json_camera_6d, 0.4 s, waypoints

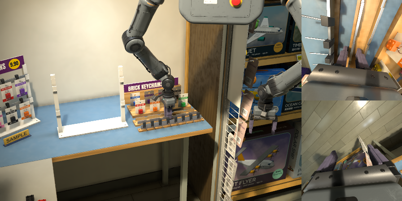R 537 146 1726, 2 90 43, -99 -6 16, 94. L 99 87 2044, 2 90 44, -31 -41 86, 28. Base. Camera 992, -1 -90 -44
{"right": {"position": [0.537, 0.146, 1.726], "rotation": [-0.167, 0.430, -0.887, -0.986, -0.059, 0.157], "gripper": 0.094}, "left": {"position": [0.099, 0.087, 2.044], "rotation": [-0.952, 0.147, -0.270, -0.307, -0.412, 0.858], "gripper": 0.028}, "base": [0.000, 0.000, 0.000]}

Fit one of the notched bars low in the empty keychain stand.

{"right": {"position": [0.537, 0.146, 1.726], "rotation": [-0.168, 0.430, -0.887, -0.986, -0.060, 0.157], "gripper": 0.094}, "left": {"position": [0.098, 0.091, 2.046], "rotation": [-0.952, 0.147, -0.270, -0.307, -0.413, 0.857], "gripper": 0.028}, "base": [0.000, 0.000, 0.000]}
